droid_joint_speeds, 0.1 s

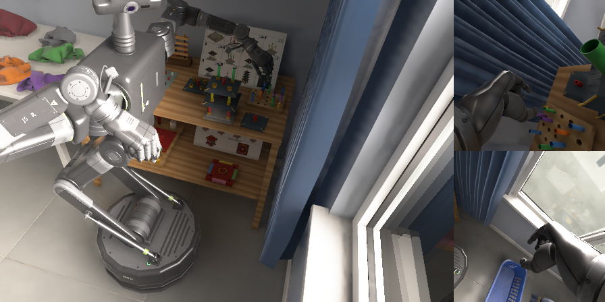R joints 77 119 -22 141 121 -81 30, 207 -335 1161, 1 0 -100, 100 8 1, 23, tips 15 20 125, 15 73 125, 7 44 74, -10 40 66, -22 39 59. L joints 103 103 -109 104 123 -34 -66, 411 488 943, 39 4 -92, -71 65 -28, 23, tips 15 -20 125, 15 -73 125, 7 -44 74, -10 -40 66, -21 -39 60. Torso joints 281. Base. Camera 500 -852 1757, -12 70 -70, 97 24 8

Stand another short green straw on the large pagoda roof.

[0.00, 0.00, 0.00, 0.00, 0.00, 0.00, 0.00, 0.76, 0.000, 0.000, 0.000, 0.000, 0.000, 0.000, 0.000, 0.000, 0.000, 0.000, 0.000, 0.000, 0.000, 0.000, 0.000, -0.26, -0.43, 0.15, -0.32, -0.59, -0.06, 1.18, 0.76, 0.000, 0.000, 0.000, 0.000, 0.000, 0.000, 0.000, 0.000, 0.000, 0.000, 0.000, 0.000, 0.000, 0.000, 0.000, 0.000, 0.000, 0.000, 0.00]
